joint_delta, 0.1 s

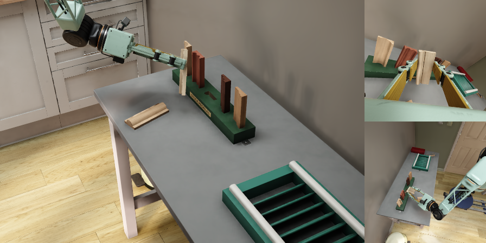R joints -49 65 88 -88 70 -56, 864 477 173, 80 -52 -32, -36 -82 44, 55. Torso joints 221. Camera 268 -766 968, 35 72 -60, 89 -45 -2

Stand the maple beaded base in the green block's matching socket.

R521494566381500613489
